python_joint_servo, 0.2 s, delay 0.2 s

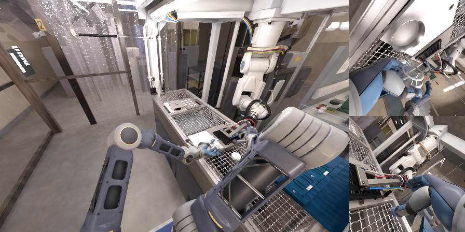R joints 95 30 26 119 -24 -35 0, 437 -674 145, 33 -45 -83, 51 -66 55, 66, tips 13 0 104, 18 78 105, 4 79 105, -10 79 102. L joints -19 61 52 106 142 29 -7, 479 -466 122, 10 -92 38, 19 39 90, 55, tips 13 -7 104, 17 -74 105, 3 -75 105, -10 -74 102. Torso joints 552. Camera 142 -38 659, 75 -35 -56, -42 -91 0
right.servo_j([1.664, 0.529, 0.452, 2.076, -0.422, -0.618, 0.007])
right.gripper.move(0.066)
right.move_thumb(0.013, 0.000, 0.104)
right.move_index(0.018, 0.078, 0.105)
right.move_middle(0.004, 0.079, 0.105)
right.move_ring(-0.010, 0.079, 0.102)
left.servo_j([-0.330, 1.061, 0.905, 1.843, 2.472, 0.508, -0.129])
left.gripper.move(0.055)
left.move_thumb(0.013, -0.007, 0.104)
left.move_index(0.017, -0.074, 0.105)
left.move_middle(0.003, -0.075, 0.105)
left.move_ring(-0.010, -0.074, 0.102)
torso.move(0.552)

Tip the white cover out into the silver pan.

right.servo_j([1.633, 0.569, 0.447, 1.937, -0.380, -0.657, 0.011])
right.move_thumb(0.013, 0.000, 0.105)
right.move_index(0.018, 0.079, 0.105)
right.move_middle(0.003, 0.079, 0.106)
left.servo_j([-0.292, 1.148, 0.978, 1.827, 2.471, 0.486, -0.013])
left.gripper.move(0.040)
left.move_thumb(0.015, -0.052, 0.090)
left.move_index(0.017, -0.046, 0.100)
left.move_middle(0.004, -0.061, 0.103)
left.move_ring(-0.009, -0.066, 0.102)
